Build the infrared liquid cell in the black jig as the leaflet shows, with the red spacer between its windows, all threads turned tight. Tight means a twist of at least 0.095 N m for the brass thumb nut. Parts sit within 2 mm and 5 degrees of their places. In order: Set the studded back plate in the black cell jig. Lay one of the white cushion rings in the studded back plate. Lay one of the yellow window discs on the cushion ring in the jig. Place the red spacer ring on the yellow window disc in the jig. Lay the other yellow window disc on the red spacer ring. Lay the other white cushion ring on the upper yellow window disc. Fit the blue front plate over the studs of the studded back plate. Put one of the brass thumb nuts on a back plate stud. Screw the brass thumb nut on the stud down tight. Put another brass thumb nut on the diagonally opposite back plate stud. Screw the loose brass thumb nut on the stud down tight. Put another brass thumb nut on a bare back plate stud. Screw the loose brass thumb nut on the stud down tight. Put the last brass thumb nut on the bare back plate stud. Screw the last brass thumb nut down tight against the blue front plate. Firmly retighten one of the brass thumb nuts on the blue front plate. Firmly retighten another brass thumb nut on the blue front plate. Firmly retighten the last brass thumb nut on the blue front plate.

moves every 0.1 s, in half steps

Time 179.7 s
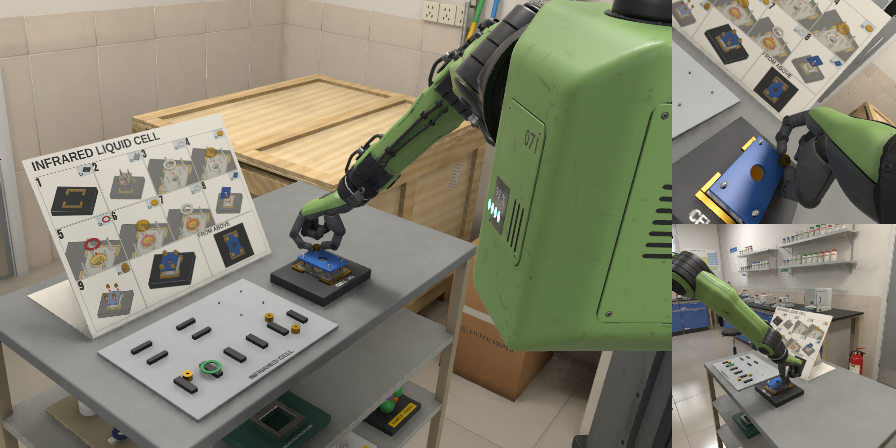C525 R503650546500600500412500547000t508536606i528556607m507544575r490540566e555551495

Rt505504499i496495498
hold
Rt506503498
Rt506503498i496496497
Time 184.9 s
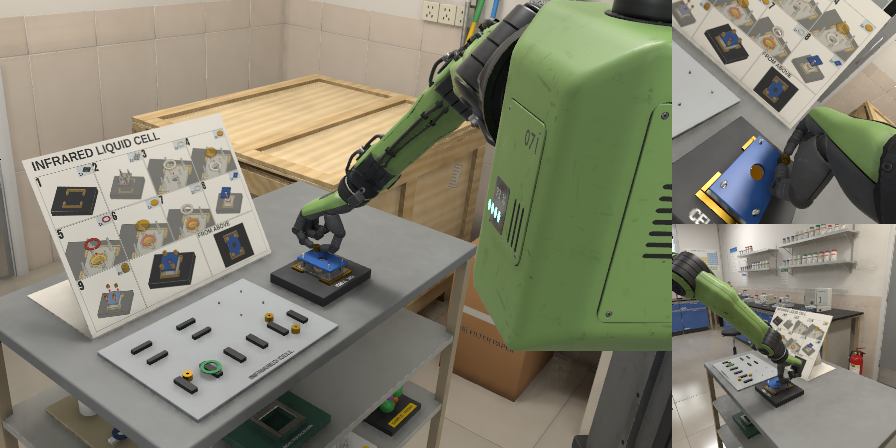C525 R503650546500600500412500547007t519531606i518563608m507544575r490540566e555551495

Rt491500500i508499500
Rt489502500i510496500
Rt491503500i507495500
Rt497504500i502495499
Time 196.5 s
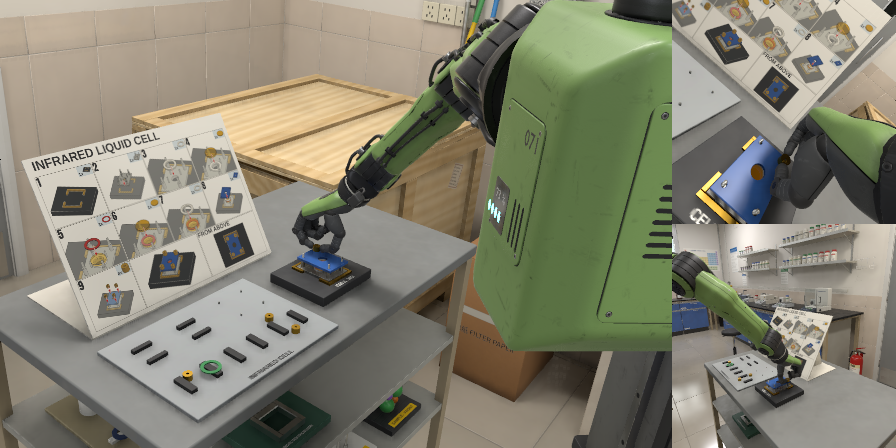C525 R503650546500600500412500547007t519531606i518562607m507544575r490540566e555551495

Rt493500500i506501500
Rt489502500i510498500
Rt489502500i509496500
Rt494503500i504495500
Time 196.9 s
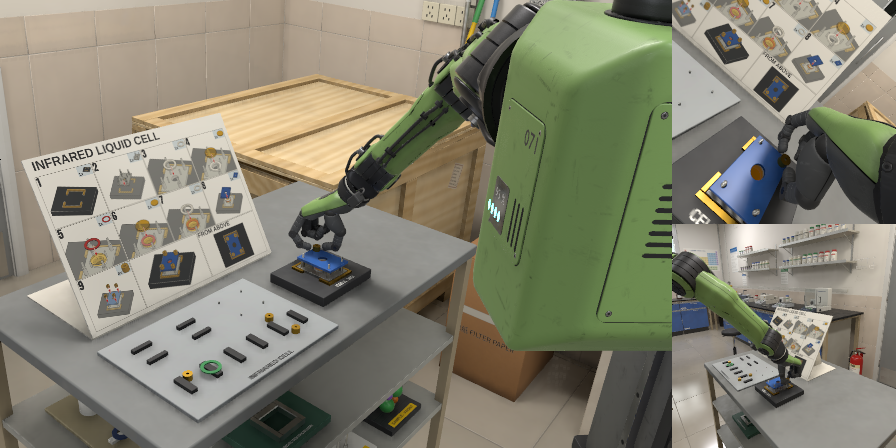C525 R503651546500600500412500547005t507532606i528560608m507544575r490540566e555551495

Rt501505500i499493499
Rt505508499i496492498
Rt506506499i496493498
Rt505504499
Ri496496497
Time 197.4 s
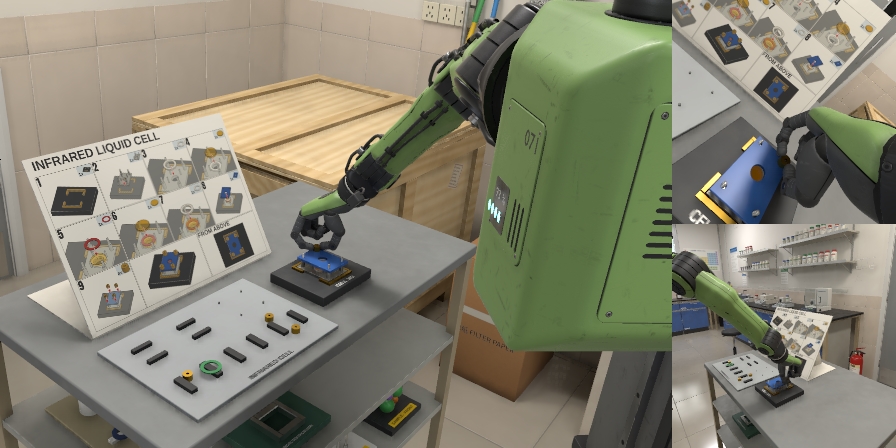C525 R503650546500600500412500547000t509537607i527555608m507544575r490540566e555551495

Rt506503498
Rt507503497i496496496
Rt508503497i496496497
Rt509504497i496496497
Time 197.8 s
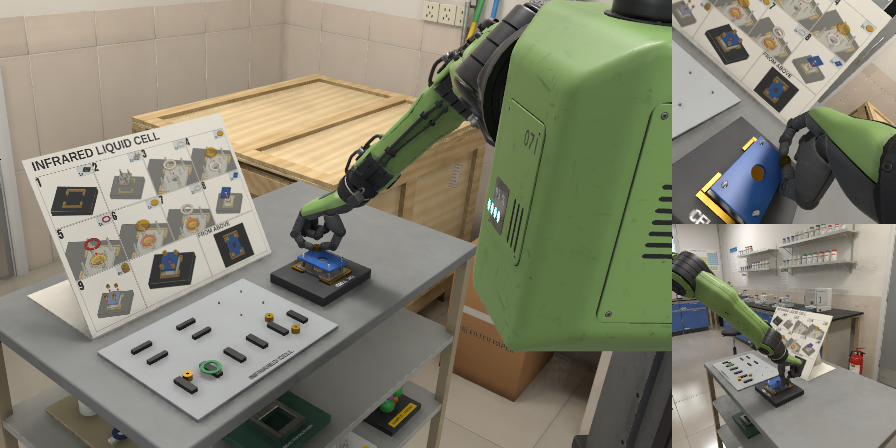C525 R503650546500600500412500547001t511535607i524557608m507544575r490540566e555551495

Ri496495497
R500500498500500500500t508505497
Rt505505498i499495497
Rt504502498i499498498
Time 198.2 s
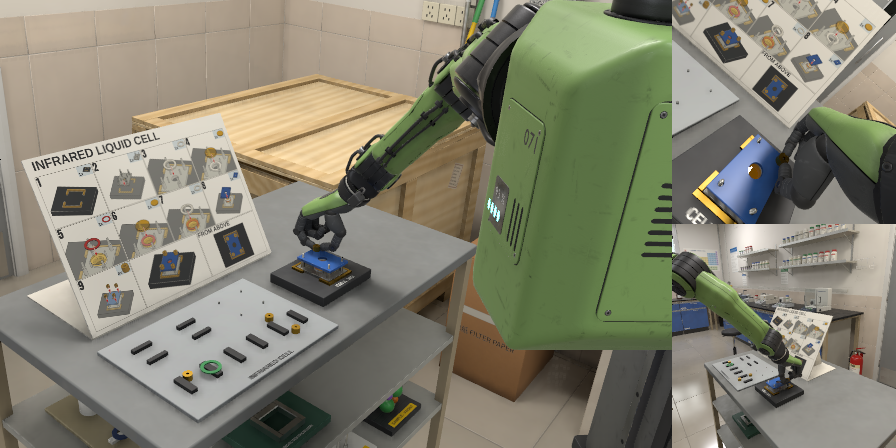C525 R503651547500600500412500547002t516535606i519558608m507544575r490540566e555551495

Rt504498499i499503499
Rt504496500i499505500
hold
Rt500498500
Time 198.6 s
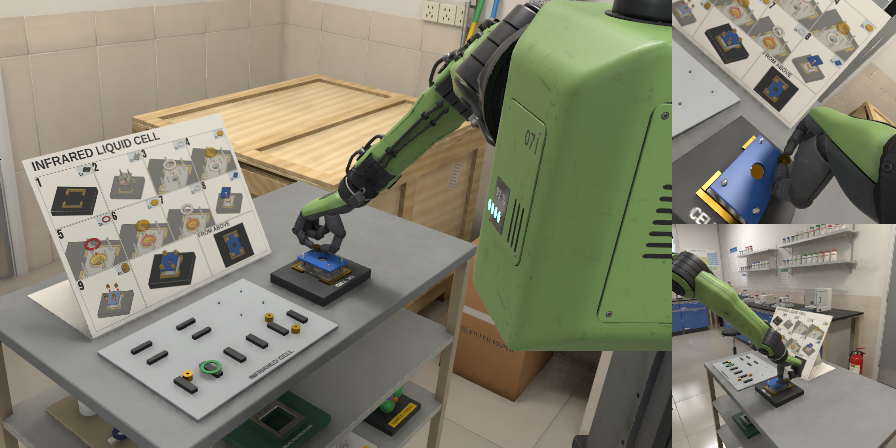C525 R503651546500600500412500547007t519531606i518562607m507544575r490540566e555551495

Rt499499500i501501500
hold
Ri499500500
Rt499499500i499501500
Rm500499500
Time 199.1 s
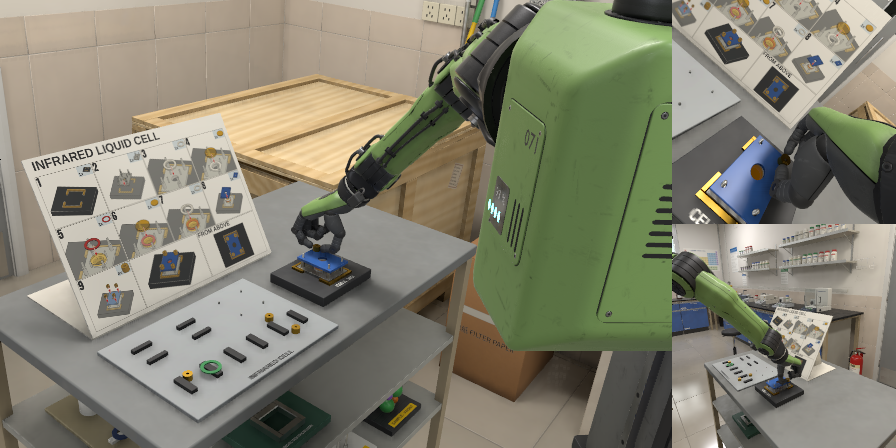C525 R503650546500600500412500547009t518530606i518564607m507544575r490540566e555551495

hold
Rt499497500i499503500
hold
Ri500502500
R500502498
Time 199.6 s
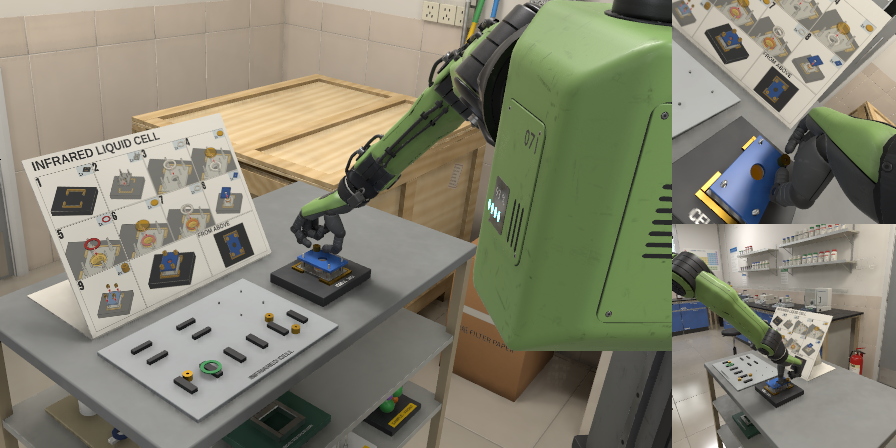C525 R503651546500600500412500547013t517527606i517567608m507543575r490540566e555551495

hold
hold
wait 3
R500502500
hold
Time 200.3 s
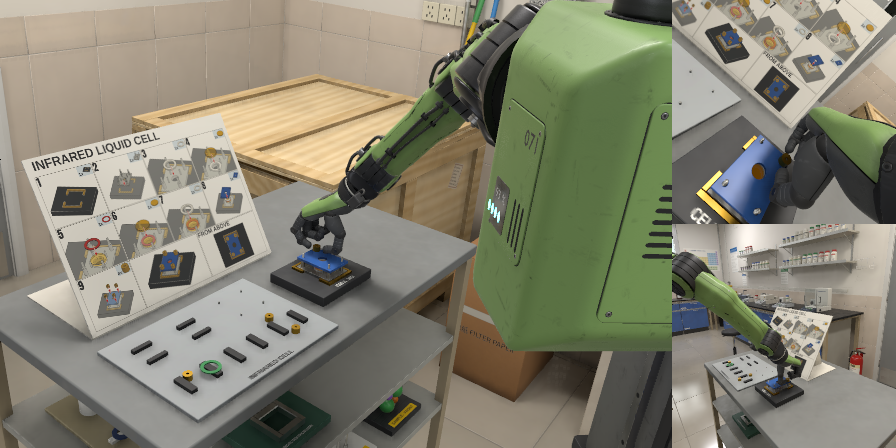C525 R503651546500600500412500547013t517527606i518567608m507543575r490540566e555552495

R500500500t500500501
hold
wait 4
R500500500t501502500i500499500
Rt500505500i500495500
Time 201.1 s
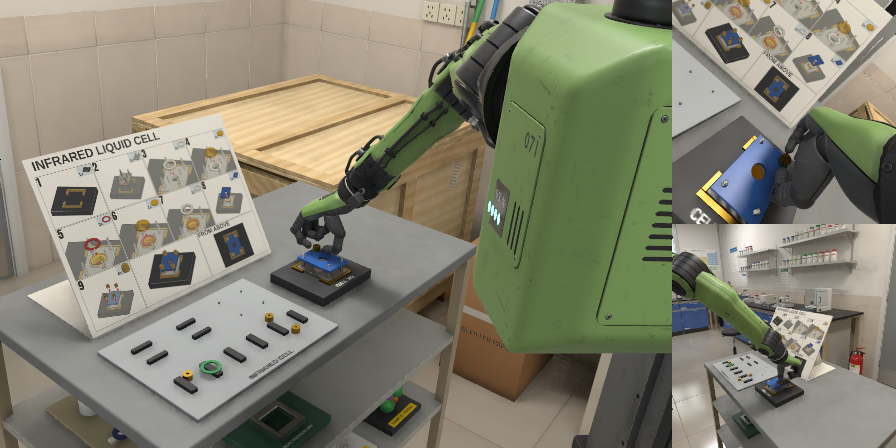C525 R503651546500600500412500547013t517527606i518567608m507543575r490540566e555552495

hold
Ri500495500
Rt500502500i500495500
Ri500495500
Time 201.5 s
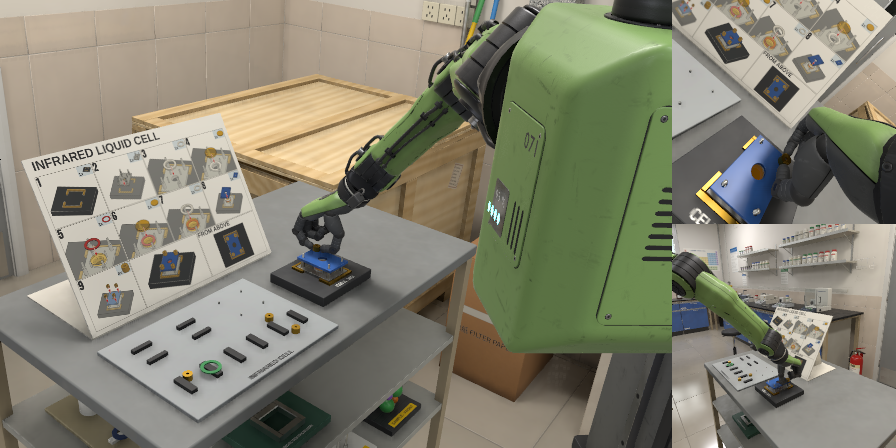C525 R503651546500600500412500547005t517532606i518561608m507543574r490540566e555552495

Rt500502500i500499500
Rt501499500i501498499r500500499
R502500498t501502498i501496497m500500497r500500497
Rt501505497i501493496
R502502498m500500497r500500497
Rt500506498i501492496m500500497r500500497
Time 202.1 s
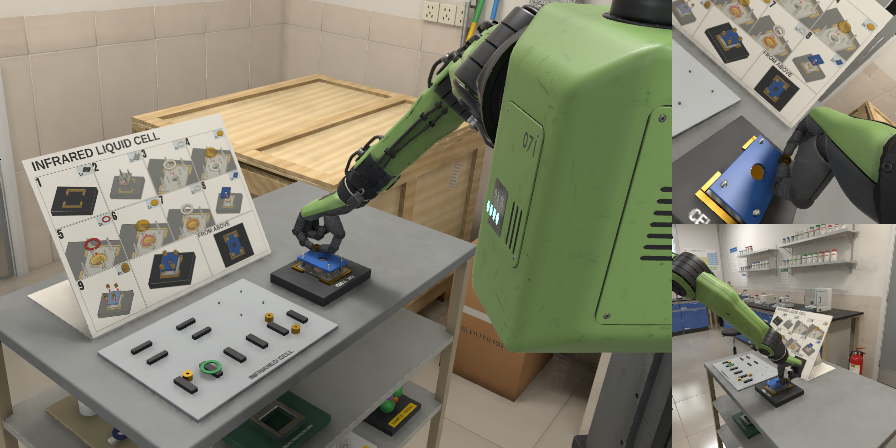C525 R503651546500600500412500547004t518533605i518560608m507543572r490540563e555552495

Rm500500497r500500497
Rm500500497r500500497
Rm500500497r500500497
hold
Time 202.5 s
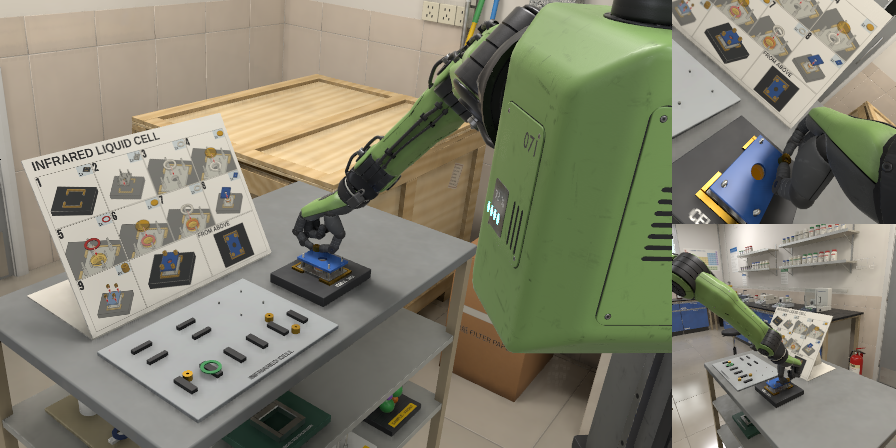C525 R503651546500600500412500547003t518533605i518560608m507543568r490541560e555552495

Rm500500497r500501497
hold
Rm500500497
Rm500501498r500501499
hold
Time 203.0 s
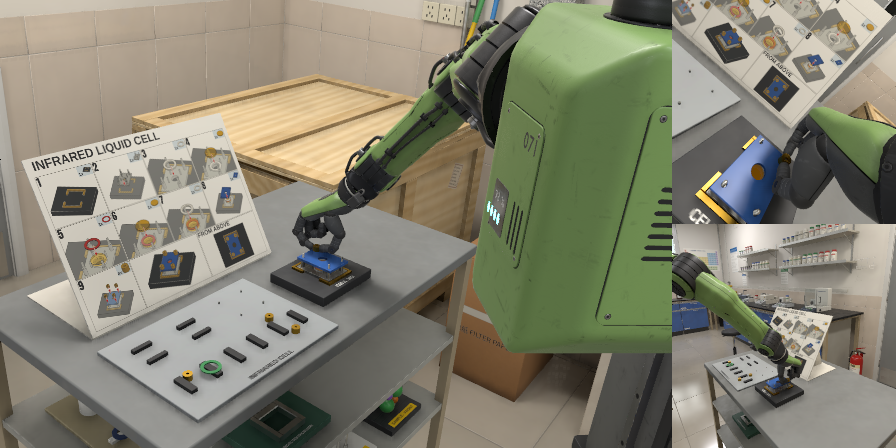C525 R503651546500600500412500547004t518533605i518560608m507544564r490542556e555552495

hold
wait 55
R500494500502488500500t500503499i501494498r500501500
R500488500502474500500t500501500i500499500r500501500
R498484500504468501500t500499500i500501500r500499500
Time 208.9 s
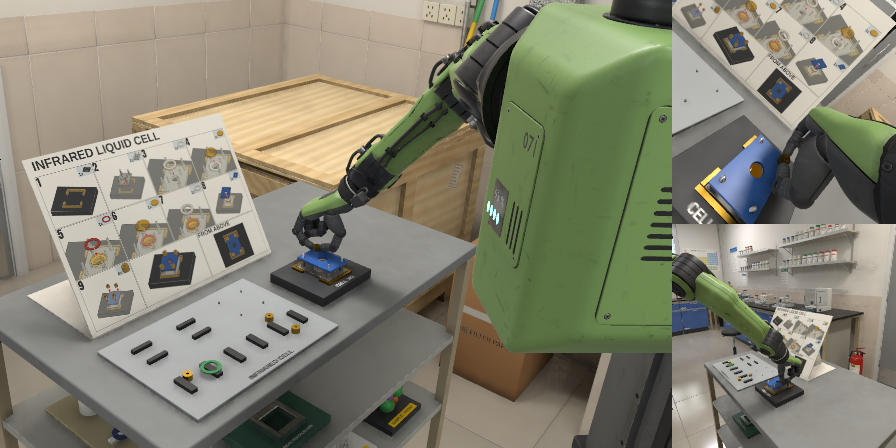C525 R503650546500600501408499539004t518533606i518560609m507544563r490543556e555552495

R498482498504470501500t500497500i500503499r500499500
R498482498504472501500
R500486498504476501500t500498500m500499504r500499504
R500492500502486500500m500499507r500499505
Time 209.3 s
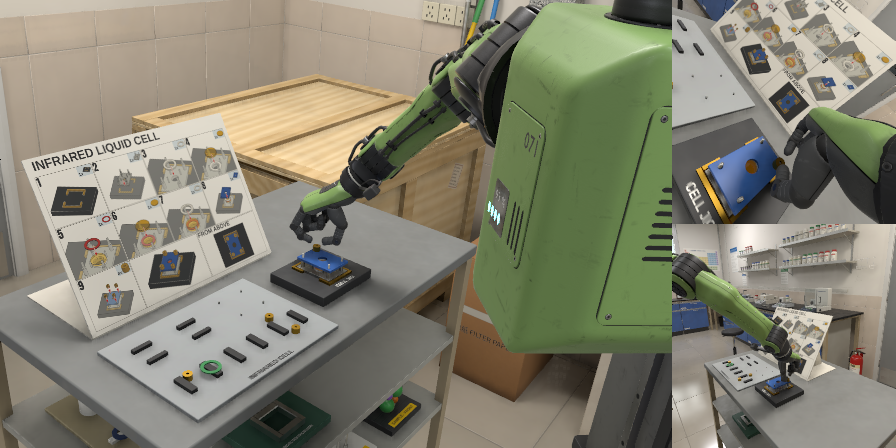C525 R503647546499600504402498519008t518530606i518563608m507544564r490542557e554552495

Rm500499507r500499505
Rt500500501m499500506r500499506
Rm499500504
hold
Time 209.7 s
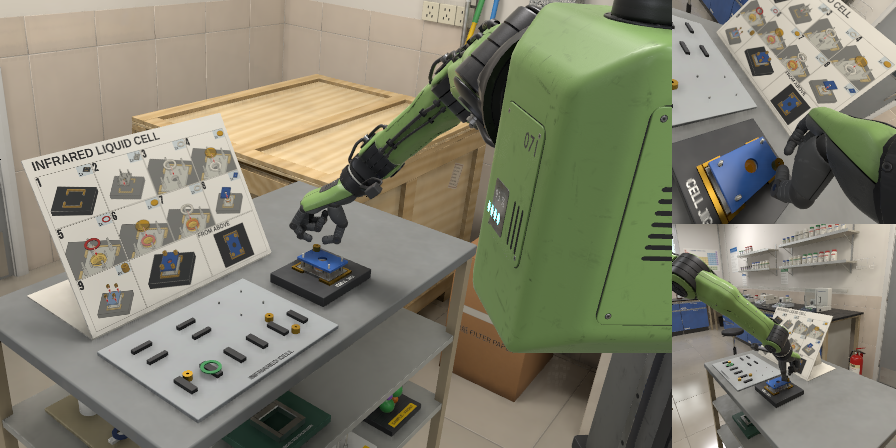C525 R503646546499600504402498518008t518530606i518564608m506543572r490540564e554552495

Rr500500502
R500504500m500501501r500500501
R500512500e502514500
R500518500e502520500
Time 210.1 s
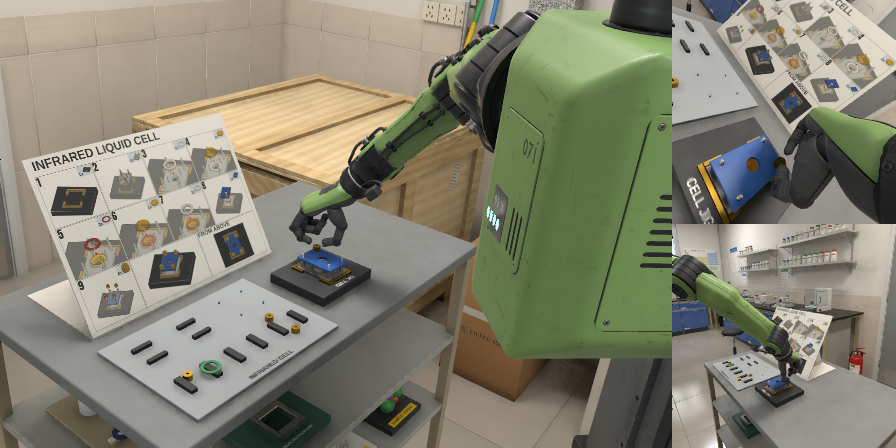C525 R503648546499600504402498518008t518530607i518564608m506544574r490540566e554553495

R500514500
hold
hold
hold
hold
